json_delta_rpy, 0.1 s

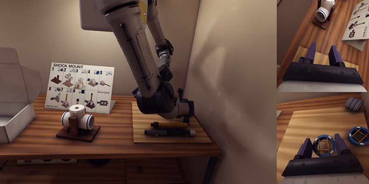R 263 194 80, -36 78 -51, 91 42 0, 65. L 74 71 199, -70 -33 -63, -43 90 1, 40. Base. Camera 210 -670 539, -16 91 -39, 98 19 6

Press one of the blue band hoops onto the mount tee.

{"right": {"position": {"x": 3.7, "y": -17.4, "z": 18.6}, "rotation": {"roll": 0.1, "pitch": 0.3, "yaw": -1.9}, "grip": 0.59}}
